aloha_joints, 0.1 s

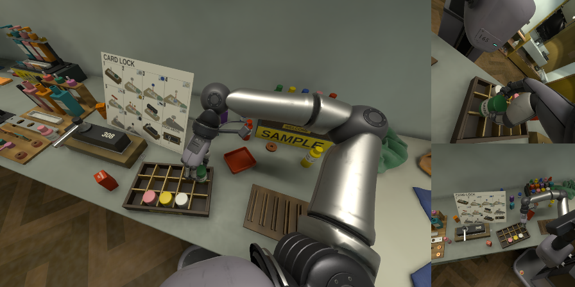R joints 112 46 84 116 -39 -76 -66, 325 -17 120, 1 0 -100, -67 74 -1, 28, tips 12 18 104, 21 59 105, 5 59 105, -8 36 48. Torso joints 627. Base. Head -13 52. Camera 124 -18 493, 61 -13 -78, -22 -98 0
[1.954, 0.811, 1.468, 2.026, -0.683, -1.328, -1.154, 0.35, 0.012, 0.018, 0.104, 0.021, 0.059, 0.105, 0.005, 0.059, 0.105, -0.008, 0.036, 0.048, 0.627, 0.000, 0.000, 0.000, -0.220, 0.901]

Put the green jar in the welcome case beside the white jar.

[1.980, 0.813, 1.461, 2.225, -0.687, -1.187, -1.037, 0.17, 0.014, 0.038, 0.099, 0.019, 0.048, 0.102, 0.005, 0.049, 0.102, -0.008, 0.035, 0.048, 0.627, 0.000, 0.000, 0.000, -0.220, 0.901]
